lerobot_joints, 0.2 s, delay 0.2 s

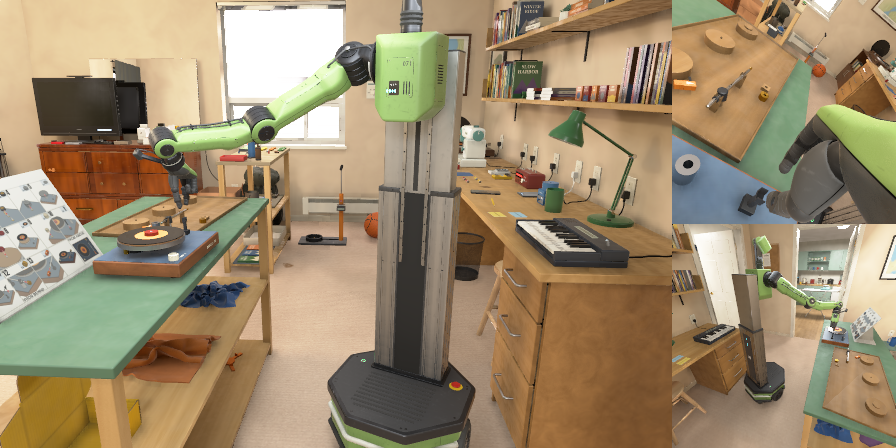R joints 41 40 39 -112 127, 401 -591 150, -1 -1 -100, -95 -30 1, 12, tips 15 28 124, 15 66 126, 6 43 74, -10 40 66. Torso joints 816. Base. Camera 1431 465 475, -86 -44 -27, -46 89 0
{"j1.pos": 40.6, "j2.pos": 40.2, "j3.pos": 38.9, "j4.pos": -112.0, "j5.pos": 127.3, "grip.pos": 13, "thumb_x.pos": 15.2, "thumb_y.pos": 27.6, "thumb_z.pos": 124.2, "index_x.pos": 14.9, "index_y.pos": 66.4, "index_z.pos": 125.7, "middle_x.pos": 6.4, "middle_y.pos": 43.0, "middle_z.pos": 73.9, "ring_x.pos": -9.7, "ring_y.pos": 40.3, "ring_z.pos": 65.8, "t1.pos": 816.4, "forward.pos": 0.0, "left.pos": 0.0, "turn_left.pos": 0.0}

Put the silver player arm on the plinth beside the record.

{"j1.pos": 41.2, "j2.pos": 40.2, "j3.pos": 38.1, "j4.pos": -112.2, "j5.pos": 128.0, "grip.pos": 18, "thumb_x.pos": 15.2, "thumb_y.pos": 21.6, "thumb_z.pos": 125.2, "index_x.pos": 14.9, "index_y.pos": 73.4, "index_z.pos": 126.7, "middle_x.pos": 6.0, "middle_y.pos": 43.5, "middle_z.pos": 79.4, "ring_x.pos": -9.5, "ring_y.pos": 39.9, "ring_z.pos": 66.2, "t1.pos": 816.4, "forward.pos": 0.0, "left.pos": 0.0, "turn_left.pos": 0.0}
